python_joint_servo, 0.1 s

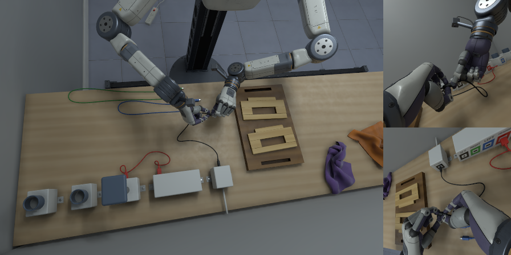R joints 38 50 -44 100 82 -59 78, 544 -147 115, -20 87 -44, 75 -16 -64, 0, tips 15 39 124, 16 55 126, 7 43 72, -10 40 64, -21 39 58. L joints 73 14 -117 98 -35 -66 132, 557 -125 110, 61 -52 -61, -62 17 -77, 1, tips 18 -34 106, 19 -56 108, 7 -44 65, -10 -42 57, -22 -41 52. Torso joints 706. Base. Camera 826 -351 907, -28 16 -95, 13 98 13
right.servo_j([0.668, 0.873, -0.777, 1.739, 1.435, -1.038, 1.356])
right.gripper.move(0.000)
right.move_thumb(0.015, 0.039, 0.124)
right.move_index(0.016, 0.055, 0.126)
right.move_middle(0.007, 0.043, 0.072)
right.move_ring(-0.010, 0.040, 0.064)
right.move_little(-0.021, 0.039, 0.058)
left.servo_j([1.268, 0.236, -2.049, 1.715, -0.613, -1.155, 2.299])
left.gripper.move(0.001)
left.move_thumb(0.018, -0.034, 0.106)
left.move_index(0.019, -0.056, 0.108)
left.move_middle(0.007, -0.044, 0.065)
left.move_ring(-0.010, -0.042, 0.057)
left.move_little(-0.022, -0.041, 0.052)
torso.move(0.706)
base.move(0.000, 0.000, 0.000)

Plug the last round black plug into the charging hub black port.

right.move_thumb(0.016, 0.048, 0.122)
right.move_index(0.018, 0.045, 0.122)
right.move_middle(0.007, 0.043, 0.069)
right.move_ring(-0.010, 0.040, 0.061)
right.move_little(-0.020, 0.039, 0.055)
left.servo_j([1.268, 0.238, -2.049, 1.719, -0.613, -1.157, 2.298])
left.gripper.move(0.000)
left.move_little(-0.021, -0.042, 0.052)
